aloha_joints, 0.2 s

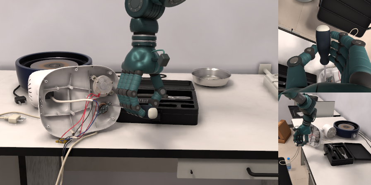R joints -38 38 96 -17 56 -67, 415 387 129, -25 1 -97, -45 88 13, 24, tips 0 -23 145, 35 19 146, 12 19 146, -12 18 146, -35 16 146. Camera -571 403 510, 94 -1 -33, 0 -100 2
[-0.659, 0.671, 1.673, -0.292, 0.970, -1.172, 0.19, 0.000, -0.023, 0.145, 0.035, 0.019, 0.146, 0.012, 0.019, 0.146, -0.012, 0.018, 0.146, -0.035, 0.016, 0.146]

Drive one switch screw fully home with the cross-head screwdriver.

[-0.584, 0.683, 1.682, -0.460, 0.925, -1.110, 0.07, 0.000, 0.004, 0.133, 0.035, 0.006, 0.142, 0.012, 0.005, 0.140, -0.012, 0.007, 0.142, -0.035, 0.006, 0.143]
